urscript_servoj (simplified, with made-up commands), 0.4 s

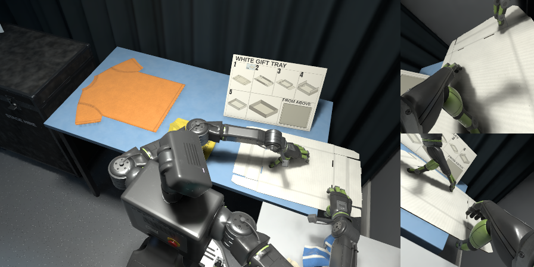R joints 73 116 -85 118 116 -18 -27, 379 -475 829, 41 8 -91, 89 17 42, 70, tips 15 4 124, 21 90 125, 4 89 125, -12 90 122, -27 92 108. L joints 90 -22 -89 49 -107 55 -154, 497 -283 797, 2 -1 -100, -64 77 -2, 96, tips 15 37 105, 21 -130 107, 4 -131 108, -13 -131 105, -31 -125 83. Torso joints 232. Base. Camera -324 -269 1892, 56 29 -78, 48 -88 1
right: servoj([1.2760, 2.0276, -1.4854, 2.0670, 2.0227, -0.3071, -0.4740])
right: rq_move(69)
right: set_thumb([0.015, 0.004, 0.124])
right: set_index([0.021, 0.090, 0.125])
right: set_middle([0.004, 0.089, 0.125])
right: set_ring([-0.012, 0.090, 0.122])
right: set_little([-0.027, 0.092, 0.108])
left: servoj([1.5642, -0.3836, -1.5613, 0.8619, -1.8648, 0.9621, -2.6874])
left: rq_move(0)
left: set_thumb([0.015, 0.037, 0.105])
left: set_index([0.021, -0.130, 0.107])
left: set_middle([0.004, -0.131, 0.108])
left: set_ring([-0.013, -0.131, 0.105])
left: set_little([-0.031, -0.125, 0.083])
set_torso([0.232])
set_base([0.000, 0.000, 0.0000])

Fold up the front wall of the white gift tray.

right: servoj([1.2755, 2.0098, -1.5158, 2.0571, 2.0194, -0.2804, -0.4863])
right: set_index([0.021, 0.089, 0.125])
right: set_middle([0.004, 0.088, 0.125])
right: set_little([-0.028, 0.092, 0.108])
left: servoj([1.5525, -0.3993, -1.5640, 0.8286, -1.8489, 0.9748, -2.7129])
left: set_thumb([0.015, 0.034, 0.108])
left: set_middle([0.004, -0.124, 0.112])
left: set_ring([-0.013, -0.131, 0.104])
left: set_little([-0.031, -0.125, 0.084])
